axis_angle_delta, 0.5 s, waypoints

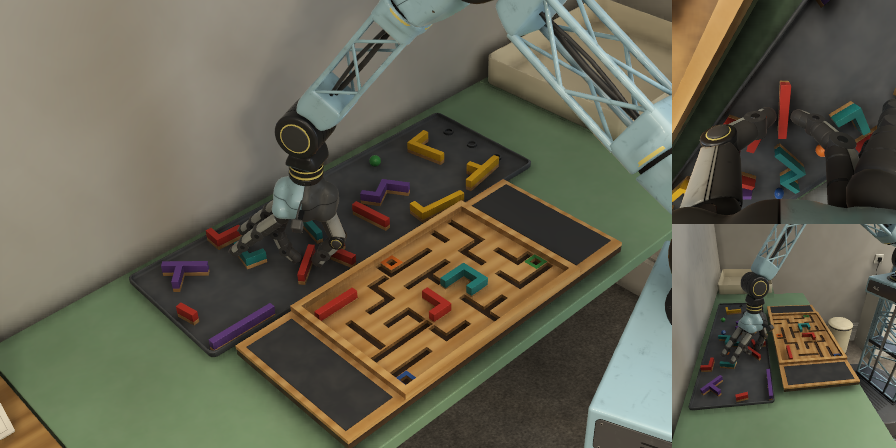R 795 -125 42, 8 3 -100, 95 29 9, 19, tips 0 -23 176, 30 124 157, 0 20 178, -30 125 157. Base. Camera -22 1083 1231, 42 -67 -61, -88 -48 -7

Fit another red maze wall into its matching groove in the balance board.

position: 0.0 0.0 -0.5; rotation: 0.27 -0.96 -0.01 0.1; gripper: 0.0; thumb: 0.0 0.7 0.0; index: 0.0 -0.1 0.1; middle: 0.0 -0.8 -0.1; ring: 0.0 0.0 0.0
base: 0.0 0.0 0.0
